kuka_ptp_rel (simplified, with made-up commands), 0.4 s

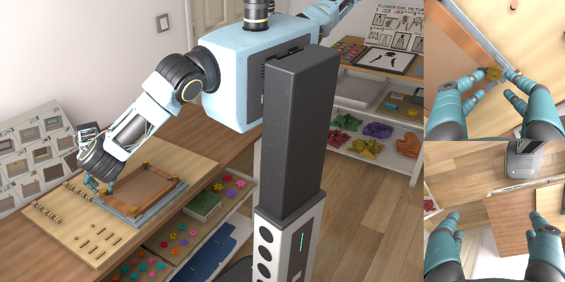R joints 20 115 -13 126 -66 83 118, 342 -369 425, 0 0 -100, 0 100 0, 112, tips 19 -66 131, 19 66 131, -19 66 131, -19 -66 131. L joints 17 50 -35 87 52 -78 -103, 432 358 80, 0 0 -100, 53 85 0, 33, tips 19 25 131, 19 -25 131, -19 -25 131, -19 25 131. Torso joints 830. Base. Camera -586 690 904, 64 -53 -55, -66 -75 -4

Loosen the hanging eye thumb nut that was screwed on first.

L: PTP_REL {A1 0.10, A2 -0.26, A3 -0.15, A4 -0.40, A5 -0.15, A6 0.18, A7 -0.10}
L: GRIP(26.6)
L: SET_thumb({thumb_x 0.0, thumb_y -5.0, thumb_z 0.0})
L: SET_index({index_x 0.0, index_y 5.4, index_z 0.0})
L: SET_middle({middle_x 0.0, middle_y 4.1, middle_z 0.1})
L: SET_ring({ring_x 0.0, ring_y -4.1, ring_z 0.1})
